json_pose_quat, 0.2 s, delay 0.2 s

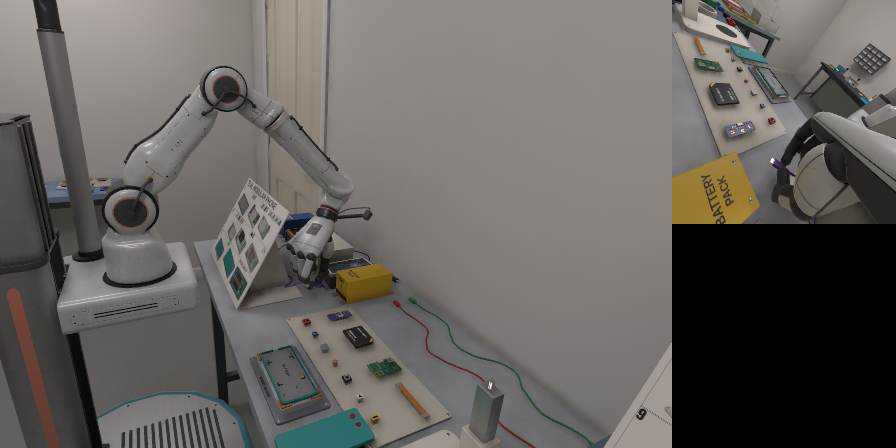R 497 -110 44, -1 -1 -100, -85 -52 1, 0, tips 25 53 155, 26 80 156, 9 64 89, -15 61 79, -32 60 72. Base. Camera 96 -1029 590, 42 84 -33, 90 -44 4
{"arm": {"position": [0.497, -0.110, 0.044], "rotation": [0.007, 0.872, -0.490, -0.002], "gripper": 0.000, "thumb": [0.025, 0.053, 0.155], "index": [0.026, 0.080, 0.156], "middle": [0.009, 0.064, 0.089], "ring": [-0.015, 0.061, 0.079], "little": [-0.032, 0.060, 0.072]}, "base": [0.000, 0.000, 0.000]}

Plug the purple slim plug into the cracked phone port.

{"arm": {"position": [0.510, -0.066, 0.052], "rotation": [0.000, 0.932, -0.363, 0.001], "gripper": 0.001, "thumb": [0.026, 0.063, 0.150], "index": [0.028, 0.071, 0.151], "ring": [-0.015, 0.062, 0.079], "little": [-0.030, 0.060, 0.073]}}
